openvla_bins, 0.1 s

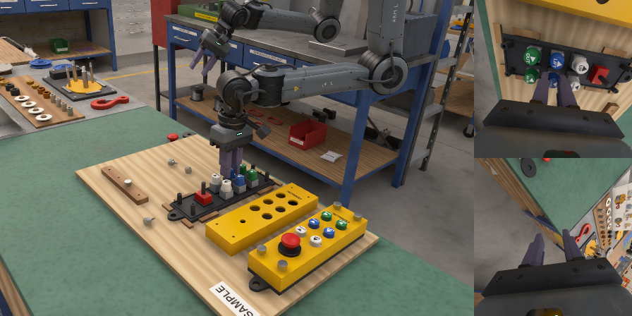R -128 -301 1370, -57 77 30, -78 -38 -50, 38. L -17 29 1004, -5 88 47, -74 28 -61, 20. Base. Camera 565, 5 -88 -47

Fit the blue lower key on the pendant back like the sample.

128 128 128 128 128 128 103 128 129 128 128 128 128 1 128 128 128
